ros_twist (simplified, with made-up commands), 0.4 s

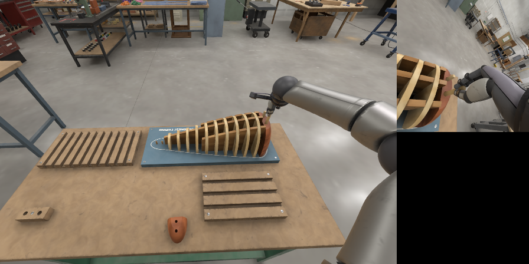R 636 -313 231, 4 -2 -100, 86 -50 5, 1, tips 12 31 104, 19 41 104, 4 50 105, -8 36 47. Base. Camera 132 -5 652, 69 -2 -72, -3 -100 0

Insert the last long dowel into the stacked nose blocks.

twist: {linear: {x: 0.000, y: -0.001, z: -0.026}, angular: {x: 0.00, y: 0.00, z: 0.00}}
gripper: {position: 0.000}
thumb: {thumb_x: 0.000, thumb_y: 0.000, thumb_z: 0.000}
index: {index_x: 0.000, index_y: 0.000, index_z: 0.000}
middle: {middle_x: 0.000, middle_y: 0.000, middle_z: 0.000}
ring: {ring_x: 0.000, ring_y: 0.000, ring_z: 0.000}
cmd_vel: {linear: {x: 0.000, y: 0.000}, angular: {z: 0.000}}
